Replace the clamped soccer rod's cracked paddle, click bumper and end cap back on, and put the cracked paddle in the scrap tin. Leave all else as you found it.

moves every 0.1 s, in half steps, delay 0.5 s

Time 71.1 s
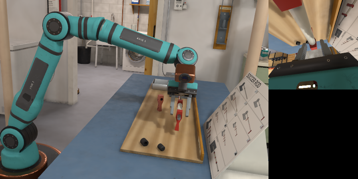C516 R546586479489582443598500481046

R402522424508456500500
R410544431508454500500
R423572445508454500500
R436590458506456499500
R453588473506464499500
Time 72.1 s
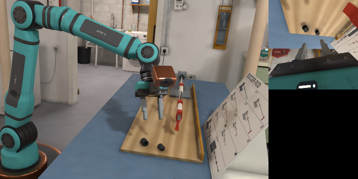C516 R519588459513587452596501528046

hold
R501520494
R501542487
R501554485
R500548492
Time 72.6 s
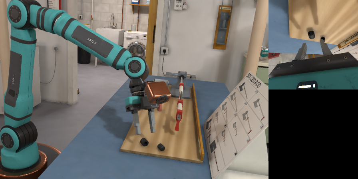C516 R514598457519587455592500540046

R499528496
hold
hold
R498498502502500500460
R498498502502500500460
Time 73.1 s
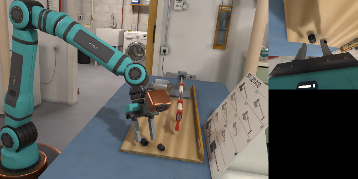C516 R515605455519587455592500540046

R498498500500500500460
hold
hold
hold
R505476503500502498500
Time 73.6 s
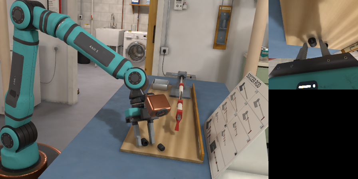C516 R515608455519588456592500540030

R513458503501506496500
R529448504502518489500
R542452504503528483500
R552460505502536479500
R559464506501538477500
R560464506501538477500
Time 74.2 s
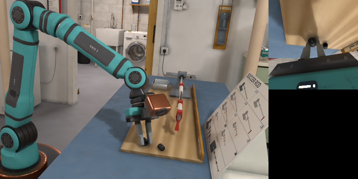C516 R515608454519588456592500540021

R560464506501538477500
R561464508501538477500
R559466506501538477500
R553468507502536479500
R547472511502532481500
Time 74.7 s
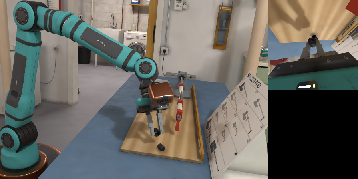C516 R524598455520586453597488520021

R537478521501522487500
R527484529500512492500
R515492532
R508496527
R503498522
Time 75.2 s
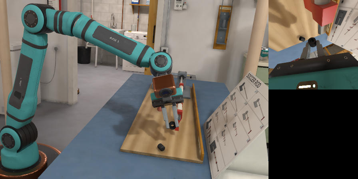C516 R537591456520583448596472492021

R502498520
hold
R500498508
R499498504
hold
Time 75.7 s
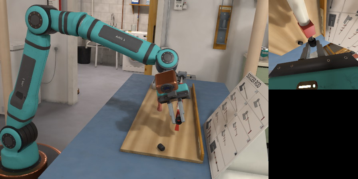C516 R543588462520582447592466482021

hold
R505498532
R511498563
R516498597
R519498610
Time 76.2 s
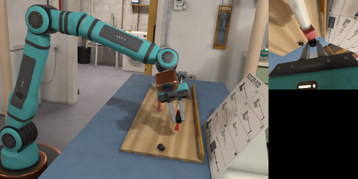C516 R543588464520582447592466482021

R520498616
R523498618
R523498618502500500500
R522498614
R519498600
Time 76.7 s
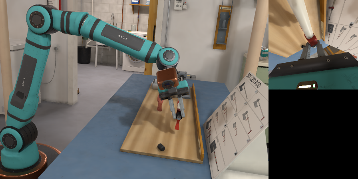C516 R546588475520582447592466482021

R515498581
R510498557
R506498538
R503498526
R502496520
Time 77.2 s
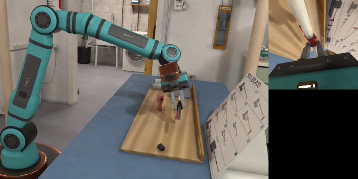C516 R550588500520582447592466482021

hold
R501496512502500500500
R498498502
R496498493
hold
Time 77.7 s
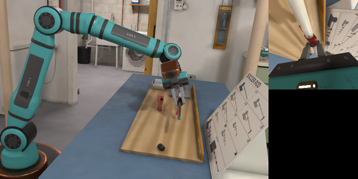C516 R553588511520582446592466482021

R497498495
hold
R497498496
hold
R497498496502500500525
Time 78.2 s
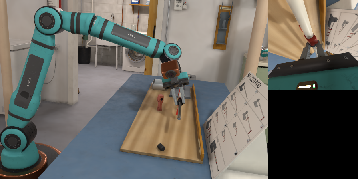C516 R553588511520582446592466482021

hold
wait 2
R496494499
R492478500500498500500
R483464495
R469462480499490504500
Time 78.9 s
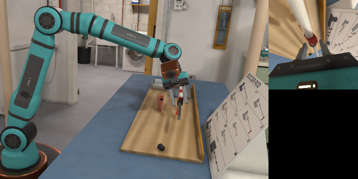C516 R553588511520582446592466482043

R456472458498484509500
R443486432497476515500
R433494414497472517500
R430504400498470519500
R435512393498468519500
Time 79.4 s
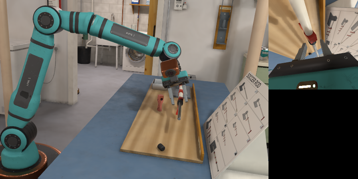C516 R552587510520582447592466482046

R446522389498468519500
R456530387495468517500
R464538385495468517500
R470542386495468517500
R472544387495468517500
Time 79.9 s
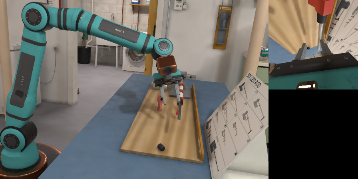C516 R540583496521584449597476499046

R475542391495470517500
R479534410497476513500
R484524432498482511500
R490514461
R494506483498494502500
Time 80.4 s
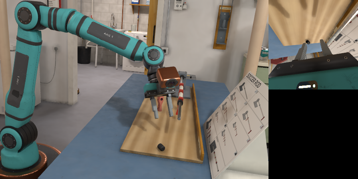C516 R531589474521585452597488521046

hold
hold
hold
hold
hold
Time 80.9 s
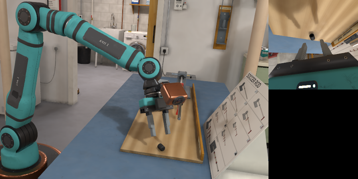C516 R527598453520587455592499540046

R503520493
R506542489
R507554486
R505548493
R502528498
hold
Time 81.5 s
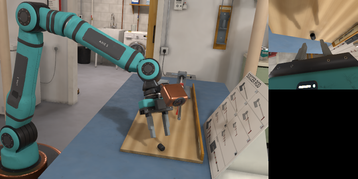C516 R527598452521587455591500541046

R498500500
R498498500500500500460
R498498500500500500460
R498498502500500500460
R498496502500500500475
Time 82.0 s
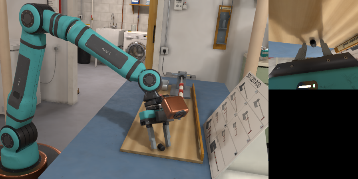C516 R528608450521587455591500541046

hold
hold
hold
hold
R503476504500504498500
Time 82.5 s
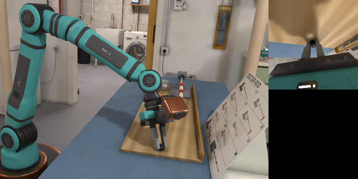C516 R528608450521587455591500541018

R508456507499508496500
R517446513500520490500
R522452516501530485500
R528462519502536481500
R529464521502538479500
R532464524502538479500
R532462524502540479500
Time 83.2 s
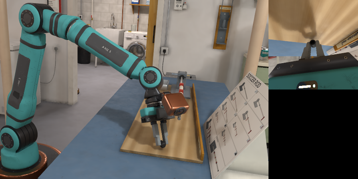C516 R529605450520587454592499539018

R531462522504540479500
R531464522502538481500
R527468523502536481500
R523474524503532483500
R519480531501522487500
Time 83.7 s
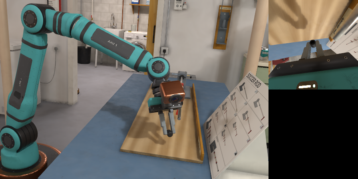C516 R535596455520584450598484512018

R515486534
R511490532
R506494529
R503496524
R502498520
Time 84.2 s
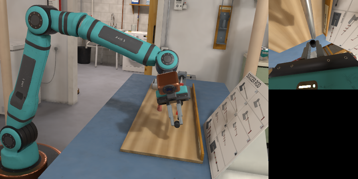C516 R542589460517583447594471485018

R501498514
hold
hold
hold
R500498508
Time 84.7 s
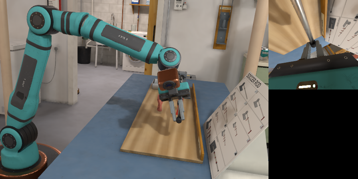C516 R544588466517582446593469482018

R501498514500502500500
R502498520
R504496520
hold
hold
R498498502
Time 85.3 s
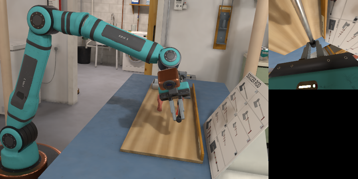C516 R544588468517583446593469482018

R497498495
R496498493
hold
hold
R498498498500500500528
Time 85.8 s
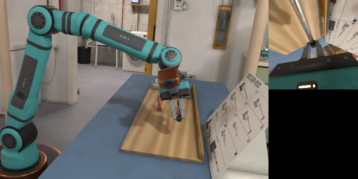C516 R544588469516582445593469481018

hold
hold
hold
R498496500
hold
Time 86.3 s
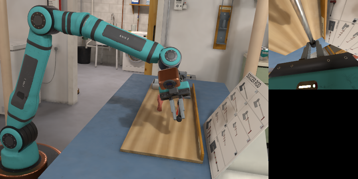C516 R544588469517583446593469482019

hold
R495478517498498500500
R492462539498496502500
R489460572495490505500
R487478595492484510500
R488496619488478513500
R486502630486476513500
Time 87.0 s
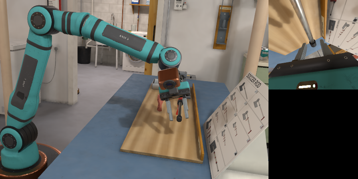C516 R544588468516583446593469482046

R484506638487474515500
R484506638487474515500
R484506638487474515500
R486506638489474515500
R484508638489474515500
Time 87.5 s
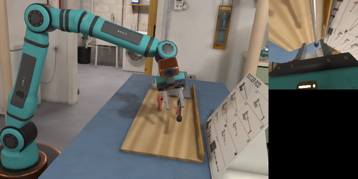C516 R542583486517580443596474493046

R484508638489474515500
R480508637487476515500
R479506631489476515500
R478504611490480512500
R483502583494484509500
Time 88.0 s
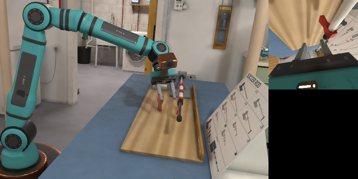C516 R539585513520576439598484512046

R488502548497490505500
R492500522
hold
hold
hold
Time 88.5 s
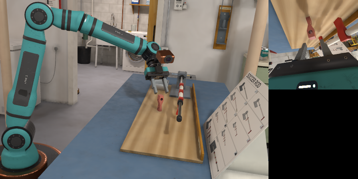C516 R535586544524572435595498532046

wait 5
R501516487500498500500
R504532479500494500500
R503540477
R502536481500496500500
R499530488
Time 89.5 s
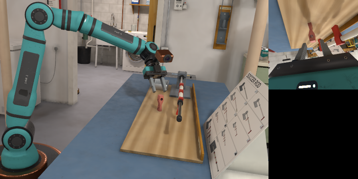C516 R534587549525572435594499535046

R500528492
hold
R500508498
hold
R498498498500500500460
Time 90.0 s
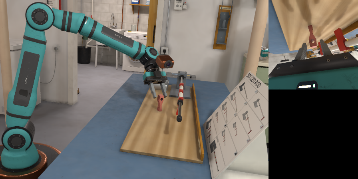C516 R535593546526572436593500537046

R498498498500500500460
R498498498500500500468
hold
hold
hold
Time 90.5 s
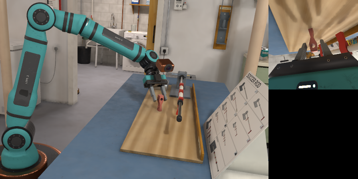C516 R535597545526572436593500538046

R500470508
R500448520502500502500
R502440551509504502500
R505454581517506503500
R509472612524510505500
R511484631526512507500
R513490640528512506500
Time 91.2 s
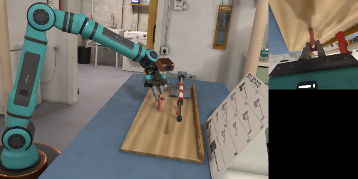C516 R536595545526572436593500538022

R512492645528512506500
R512490647530512506500
R512490647530512506500
R514490646530512506500
R514492646528512506500
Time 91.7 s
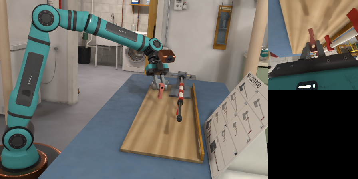C516 R537587566520581445595498532022

R513490649528512506500
R513490649530512506500
R513488649530512506500
R514488646530512506500
R514490646530512508500
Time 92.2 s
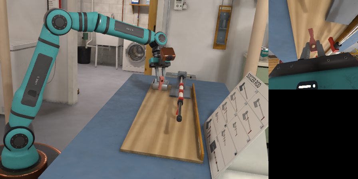C516 R541586598512591461597497523022

R513490640528512506500
R511490620524510505500
R507492591519508504500
R503494554
R501494524
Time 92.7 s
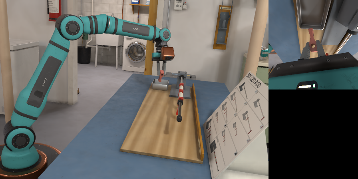C516 R544584630505598480599498513022

hold
R500496500502500500500
hold
hold
hold
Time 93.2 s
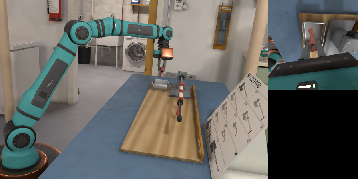C516 R546583652500600494600500507022

R499528496
R499556494500498500500
R500572492
R500566490
R499550486
R500538480
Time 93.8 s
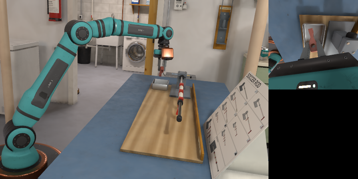C516 R546583652500600495600500507022

R501532473
R500532469
R500544471
R501548477
R499540486
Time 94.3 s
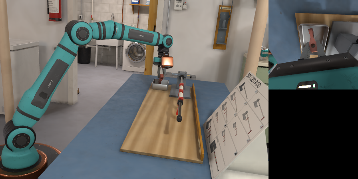C516 R547596651500600495600500508022

R498528492496500499515
hold
hold
hold
hold
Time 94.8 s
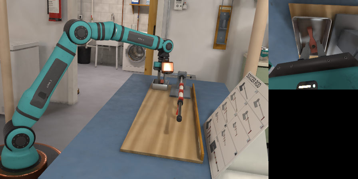C516 R547602645501600497600500508023

R498502500498498500500
hold
hold
hold
R498464498
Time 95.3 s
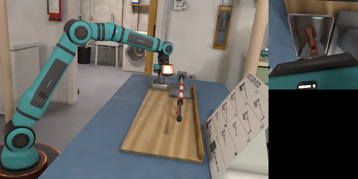C516 R547606644501600496600499508035

R496432499498500500540
R492404500493496497540
R490396500487490497531
R486402503478482494500
R482408502470476494500
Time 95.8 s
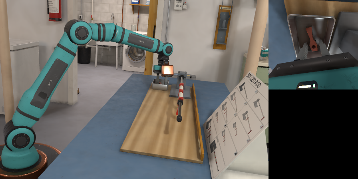C516 R547606644501600495600500509038

R480416504466472493500
R480420504466474493500
R482434504470478494500
R486448503476482495500
R492468502
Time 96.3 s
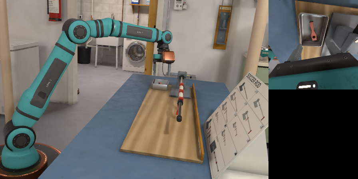C516 R546587645503599486599499515080

hold
R497494496
hold
hold
hold
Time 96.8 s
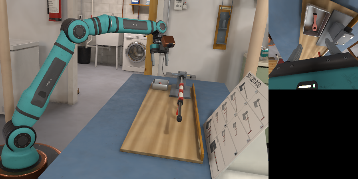C516 R543573646512593466595500533080

hold
hold
hold
hold
hold
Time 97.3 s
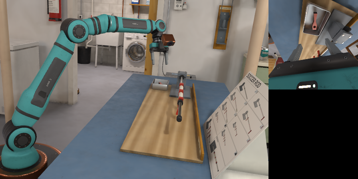C516 R542572646513593465594500534080

hold
hold
hold
